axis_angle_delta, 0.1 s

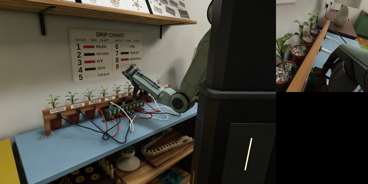R 529 354 879, 29 22 -93, 60 -80 -1, 0, tips 22 45 128, 24 71 130, 8 54 76, -14 52 67. Base. Camera -625 328 1263, 96 2 -28, 3 -100 1

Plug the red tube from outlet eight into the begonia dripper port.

position: 0.1 0.1 0.0; gripper: 0.0; thumb: 0.3 1.7 -1.0; index: 0.3 -1.5 -0.9; middle: 0.0 0.0 0.0; ring: 0.0 0.0 0.0
base: 0.0 0.0 0.0
